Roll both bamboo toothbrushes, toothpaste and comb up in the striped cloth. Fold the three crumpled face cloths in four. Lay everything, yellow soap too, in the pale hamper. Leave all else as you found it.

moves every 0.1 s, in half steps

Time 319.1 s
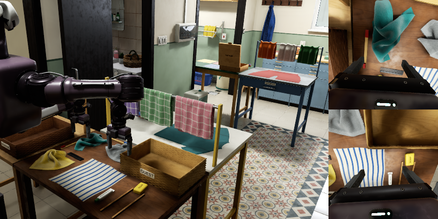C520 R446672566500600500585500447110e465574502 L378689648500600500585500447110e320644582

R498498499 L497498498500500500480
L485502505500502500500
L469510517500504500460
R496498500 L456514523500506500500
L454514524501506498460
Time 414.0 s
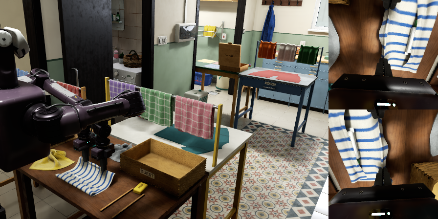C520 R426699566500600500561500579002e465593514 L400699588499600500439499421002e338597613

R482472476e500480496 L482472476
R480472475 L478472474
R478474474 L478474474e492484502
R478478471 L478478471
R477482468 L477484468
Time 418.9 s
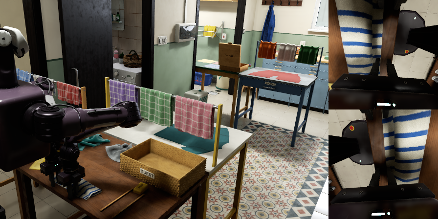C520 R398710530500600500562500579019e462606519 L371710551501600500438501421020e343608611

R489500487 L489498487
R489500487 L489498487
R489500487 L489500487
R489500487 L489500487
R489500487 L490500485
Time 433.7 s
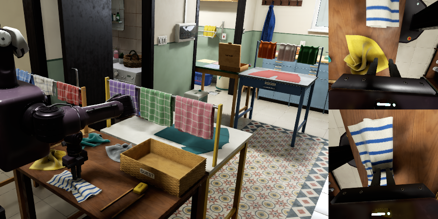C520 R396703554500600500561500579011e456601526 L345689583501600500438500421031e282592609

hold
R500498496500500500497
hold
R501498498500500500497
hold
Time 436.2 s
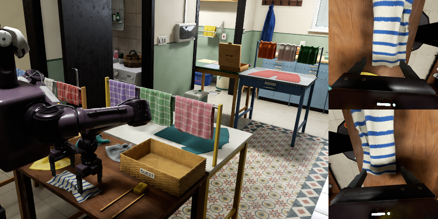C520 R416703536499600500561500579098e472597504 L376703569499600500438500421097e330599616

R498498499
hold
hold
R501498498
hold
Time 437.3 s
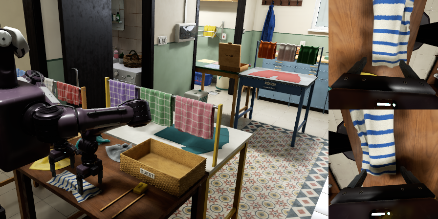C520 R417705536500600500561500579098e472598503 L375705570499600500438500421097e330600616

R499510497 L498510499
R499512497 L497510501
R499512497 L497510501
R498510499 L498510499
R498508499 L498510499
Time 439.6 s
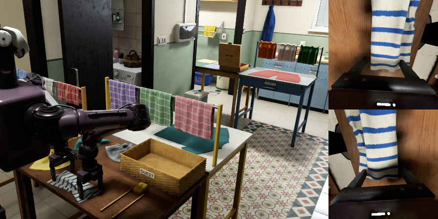C520 R417711536500600500561500579098e471602504 L375710570499600500438500421097e330604615

hold
hold
hold
R498500499 L499500497
R498502499500500500492 L499500497501500498492
hold
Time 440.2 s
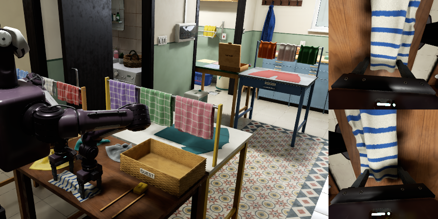C520 R417711536499600500561500579082e471602505 L375710570500600500438500421081e330604615

R498500499501500498495 L498500499500500500496
hold
L500500500
hold
R500502500500500500492 L498500499500500500492
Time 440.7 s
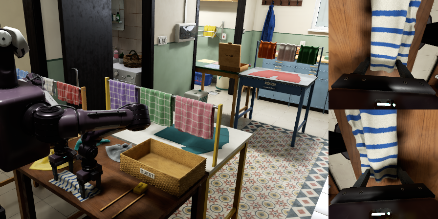C520 R417711536500600500561500579077e471603505 L375711570500600500438500421077e330604615

hold
R500500500500500500497 L498500499500500500497
hold
R499502497501500498492 L501500498500500500492
hold
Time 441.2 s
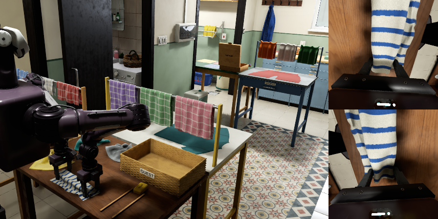C520 R417711536500600500561500579059e471603505 L375711570500600500438500421058e330604615

L498500499
R499500497
R499500497500500500492 L498500499500500500492
hold
R500500500502500501497 L500502500501500498497
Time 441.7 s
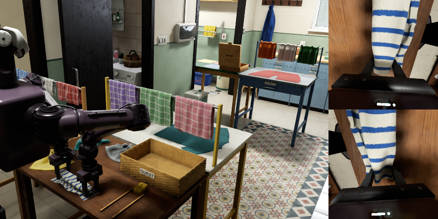C520 R417711536500600500561500579050e471603505 L375711570500600499438499421050e330604615

hold
R498502499501500498492 L498500499502498501492
hold
R500500500500500500497 L501502498500500500497
hold
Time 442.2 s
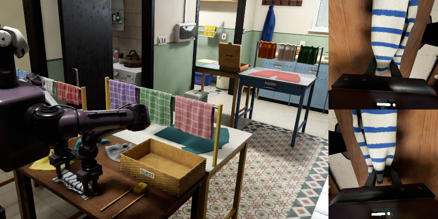C520 R417711536500600500561500579037e471603505 L375711570499600500439499421036e331604615

R500500500500500500492 L500500500501500498492
hold
R498502499 L498500499
hold
R498500499501500498492 L498500499500500500492
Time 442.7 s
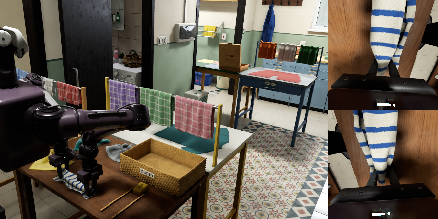C520 R417711536500600499561501579022e471603505 L375711570500600500439500421022e330604615

hold
R498500499502500501497 L500500500500500500497
hold
R499502497500500500492 L498502499500500500492
hold
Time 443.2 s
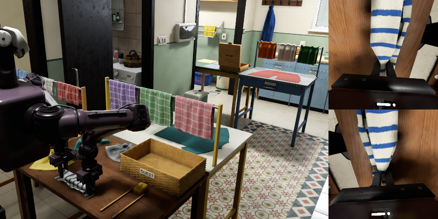C520 R416711536500600500561500579011e471603505 L375711570500600500439499421015e330604615

R500500500500500500497 L498500499
hold
R501502498501502498497 L498502499500500500494
L499500497501500498496
R499500497500500500500 L499500497503500499497
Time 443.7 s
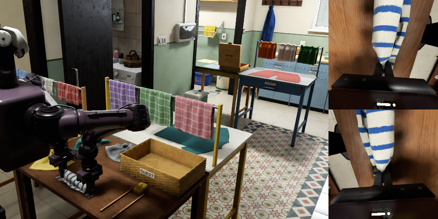C520 R417711536500600500562500579004e471603505 L375711570500600500439500421005e330604616

hold
R498502499500500500497 L500500500500500500500
hold
R498500499 L498500499500500500497
hold
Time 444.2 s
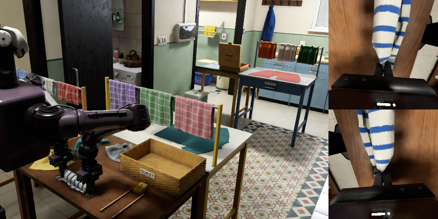C520 R417711536500600500562500579004e471603505 L375711570500600500439500421004e330604615

hold
hold
hold
R498496499 L498496499
R499492497 L498494499
R501490498 L501492498
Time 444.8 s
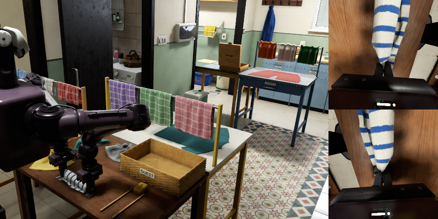C520 R417710536500600500562500579004e471602504 L375710570500600500439500421004e330604615

R500490500 L501488498
R501484498500498500500 L501482498
R502476497 L504478498
R505474496 L504474498
R507474495 L505474496
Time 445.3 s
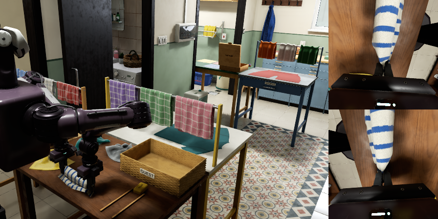C520 R418705536500600500561500579004e472599503 L376704570500600500439500421004e330601616

R509476492 L510478490
R514480487 L515480486
R515482486 L518480485
R516482484 L516482484
R516482484 L515482486
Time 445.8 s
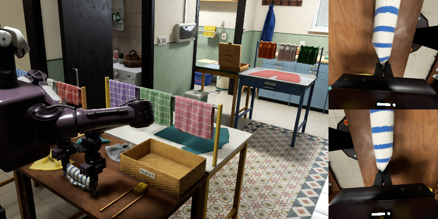C520 R422699533500600500561500579004e475596496 L380699566500600500438500421004e334599615

R515482486 L517480487
R515482486 L515482486
R515482486 L515482486
R509488492 L509488492
L502496497
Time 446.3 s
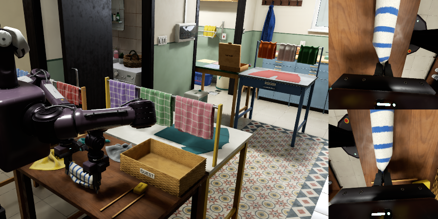C520 R426696530500600500561500579004e477593488 L384695563500600500438500421004e339598613

hold
hold
hold
hold
L497500498
hold
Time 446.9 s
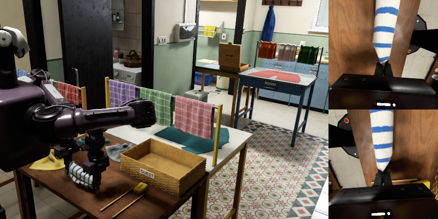C520 R426696530500600500561500579004e477593489 L384696563500600500439500421004e339598613

hold
hold
hold
R511508497e500498496 L510508499
R524518498 L523516500
R530520501500502500500 L528520500
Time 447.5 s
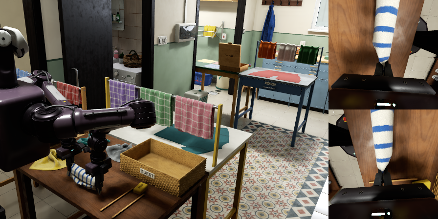C520 R429698530500600500561500579004e477593487 L388698564500600500439500421004e341599612

R526520499 L526520499e520508493
R515518495 L514518496e516508493
R503514495501500498500 L501514494e509508496
R499512495 L498514492e505510499
R496512491 L498512492e503512499
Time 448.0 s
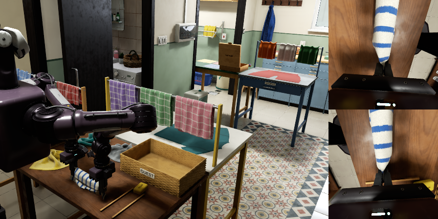C520 R432703529500600500562500579004e478595485 L391703562500600500439500421004e346602611

R494510490 L495510493e503506499
R492508491 L492508491
R490506490 L490506490
R490504490 L488504488
R488504488 L488506488
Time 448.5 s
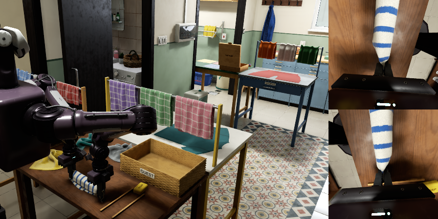C520 R431705526500600500562500579004e478597484 L389705560500600500439500421004e347603610

R488506488e499512497 L488506488
R487508486e502520492 L487506486
R487506483e500522488 L487508483
R487506483 L487508483
R486506485 L486506485
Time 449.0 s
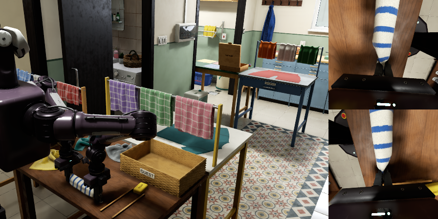C520 R428708522500600500562500579004e478601482 L386708556500600500438500421004e348606609

R484508484 L486506485
R487506486 L486506485
R487506486 L486506485
R487506486 L487506486
R487504486 L488506488
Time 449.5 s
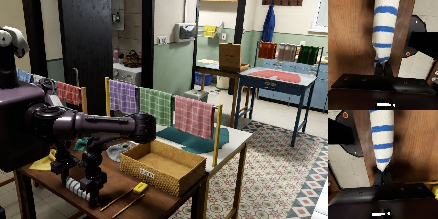C520 R424710518500600500562500579004e478603482 L383710552500600500439500421004e349608609

R488504488e498514496 L490504490
R492502493e498512496 L492502493
hold
hold
hold
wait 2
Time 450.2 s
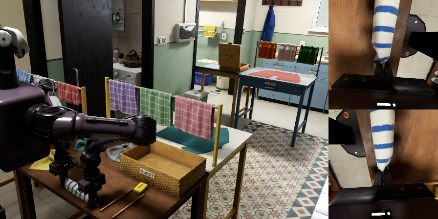C520 R423710517500600500562500579004e478605481 L382710551500600500439500421004e349609608

R497500501
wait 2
R498500499498500499532 L498500499500500500532
hold
R497500501500500500500
hold
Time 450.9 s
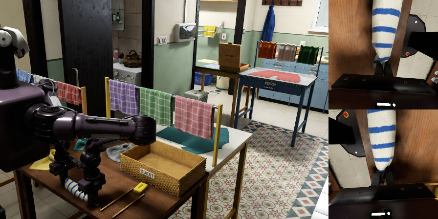C520 R423710517500600500562500579020e478605482 L382710551500600500439500421011e349609608

R498498499
hold
hold
hold
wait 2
R498484499500500500497 L496484500
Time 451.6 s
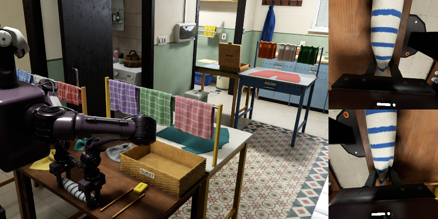C520 R424710517500600500562500579036e478605482 L382710551500600500439500421036e349609608

R499470497500500500496 L496470500500500500496
R501466498 L495466501
R499466497 L495466501500500500494e494476506
R499466497 L495466501e493474508
R501468503500498500500 L495468504500498500500e491476508
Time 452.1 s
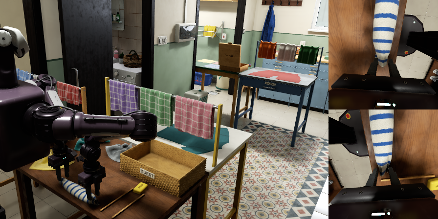C520 R424701517500600500561500579032e478600479 L381700551500600500439500421030e348604609

R510474522500490500500 L491474511500494500500
R520482542500482500500 L490482522500488500500
R524486551500478500500 L487488527500486500500
R523488553500476500500 L485490526500486500500
R523488553501476498500 L486488524500486500500
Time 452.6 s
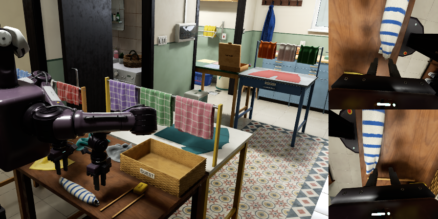C520 R430696529500600500546500589032e478596482 L378696557500600500448500414030e341600613

R524486551501476498500 L486486524500486500500
R524486551500478500500e495480529 L488486525501486498500
R524486551500478500500e493482528 L488488525501486498500
R524488551500476500500e494488526 L487488527500486500500e463490508
R521488547500478500500 L486488524500486500500e468486507
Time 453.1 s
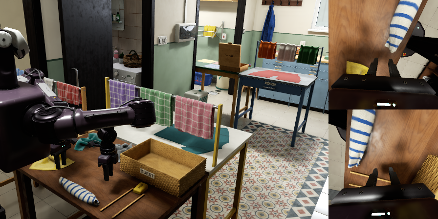C520 R437693543500600500525500597032e476593489 L375693565500600500460500408030e331597616

R513490529 L492492514500492500500
R503498506501496498500
hold
hold
hold
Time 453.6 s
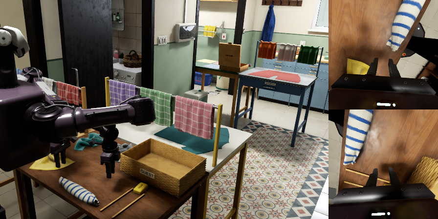C520 R438692546500600500521500598032e476591491 L374692566500600500462500407030e329596616

hold
B499504500
B497515500
R496498500500500500500 B495530500
B493542501
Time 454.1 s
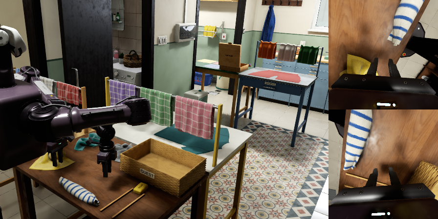C520 R432693549499600500521500598032e470591494 L368692569500600500462500407030e323596619

B491550501
B491552501
B492547500
B493537500
B495523500
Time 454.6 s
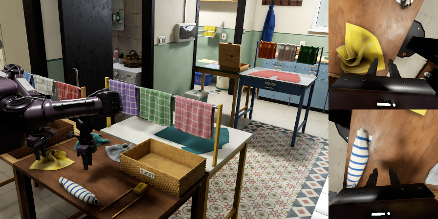C520 R407692563501600500521500598032e447591507 L343692583501600499463500407030e299596631

hold
hold
R505500496
hold
hold
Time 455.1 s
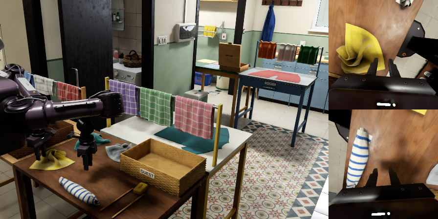C520 R408693562500600500521500598032e445591508 L344692582500600500462500407030e298596632

hold
hold
hold
hold
R486500515500486500500 L495502501500496500500
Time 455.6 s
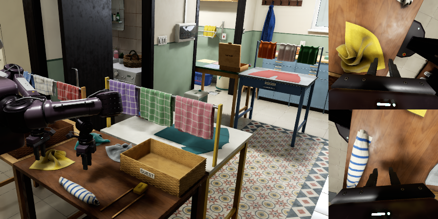C520 R407692563500600500520500598032e445591508 L344692582500600500463500407030e298596632

R471502534500472500500 L488504505500492500500
R465502540500468500500 L483506509500492500500
R467502541500468500500 L483508509500492500500
R468502539500468500500 L485506505500492500500
R469504537500468500500 L486506504500492500500
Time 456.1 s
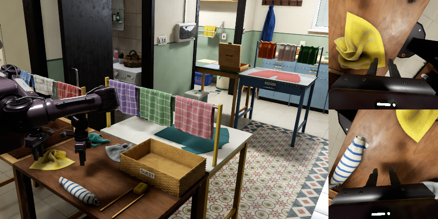C520 R399693574500600500489500599032e440592521 L340694585500600500470500404030e293597633

R470504536500468500500 L487506506500492500500
R469502537500466500500 L487506506500492500500
R470500540503468499500e472494544 L487506506500492500500
R470502540502468501500e471494541 L487506506500492500500
R471502538500468500500e469498542 L487506506502492501500
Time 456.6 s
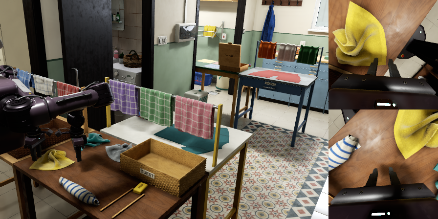C520 R390695585500600500458500591032e433591534 L336696587500600500478500402030e288598633

R470502536500468500500e468498539 L485506505502492501500
R469502537502468501500 L487504506500492500500
R471504538501468498500 L488504505500492500500
R471502538500468500500 L488506505501492498500
R470504536500470500500 L487508506501492498500
